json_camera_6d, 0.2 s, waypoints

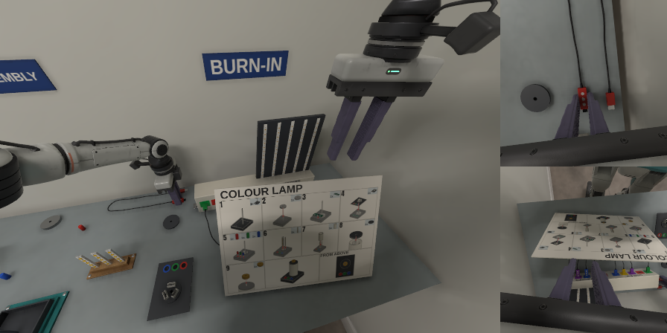R 191 -29 340, -1 76 65, -100 0 -1, 32. L -290 135 676, 0 75 66, -20 -65 73, 16. Base. Head 0 41. Camera 559, 0 -75 -66
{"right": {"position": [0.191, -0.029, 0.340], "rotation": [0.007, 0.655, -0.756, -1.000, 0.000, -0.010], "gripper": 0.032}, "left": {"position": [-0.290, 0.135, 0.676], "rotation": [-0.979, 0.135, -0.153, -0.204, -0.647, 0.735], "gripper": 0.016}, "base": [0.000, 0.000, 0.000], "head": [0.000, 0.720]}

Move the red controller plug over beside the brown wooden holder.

{"right": {"position": [0.190, -0.029, 0.341], "rotation": [0.007, 0.654, -0.756, -1.000, 0.000, -0.009], "gripper": 0.032}, "left": {"position": [-0.292, 0.131, 0.667], "rotation": [-0.982, 0.124, -0.140, -0.187, -0.649, 0.737], "gripper": 0.000}, "base": [0.000, 0.000, 0.000], "head": [0.001, 0.720]}
